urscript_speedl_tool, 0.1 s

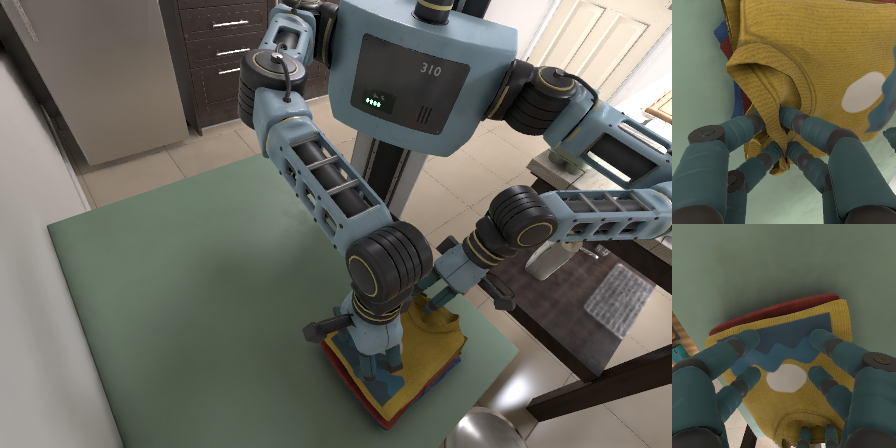R 112 492 177, 8 100 -5, -37 8 92, 40, tips 19 -27 131, 19 29 131, -19 30 131, -19 -29 131. L 231 510 275, -34 93 -12, -73 -34 -60, 0, tips 18 2 130, 19 -12 130, -19 -7 132, -19 9 133. Base. Camera 596, 11 76 64, 99 -14 0

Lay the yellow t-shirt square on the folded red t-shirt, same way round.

speedl(in_tool([0.013, -0.007, 0.001, 0.11, -0.16, 0.61]), a=5) # right
rq_move(185) # right
set_thumb([0.000, 0.039, -0.010]) # right
set_index([0.000, -0.062, -0.015]) # right
set_middle([0.000, -0.064, -0.015]) # right
set_ring([0.000, 0.062, -0.015]) # right
speedl(in_tool([0.000, 0.000, 0.000, 0.00, 0.00, 0.00]), a=5) # left
rq_move(255) # left
set_thumb([0.000, 0.000, 0.000]) # left
set_index([0.000, 0.000, 0.000]) # left
set_middle([0.000, 0.000, 0.000]) # left
set_ring([0.000, 0.000, 0.000]) # left
set_base([0.000, 0.000, 0.00])
